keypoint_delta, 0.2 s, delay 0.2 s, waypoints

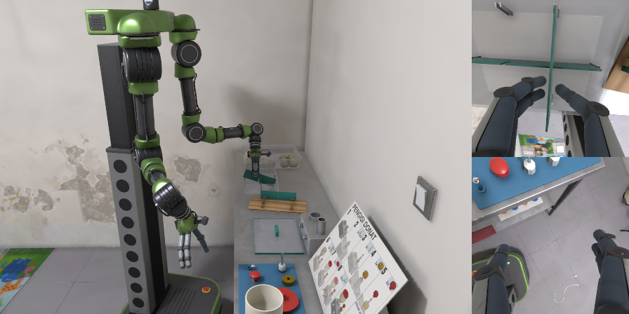R -144 755 1041, 25 91 -34, -37 -24 -90, 126, tips 0 -75 146, 12 74 147, -12 74 147. L 98 790 1817, 2 100 5, -5 6 -100, 14, tips 0 16 145, 12 -15 147, -12 -15 147. Base. Camera 1672, 0 36 93, 100 1 0

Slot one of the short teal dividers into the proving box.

R501500499497501501499501500i500500500m500500500 L494501500513498513511500487t500494501i500508500m500507500 B500500500
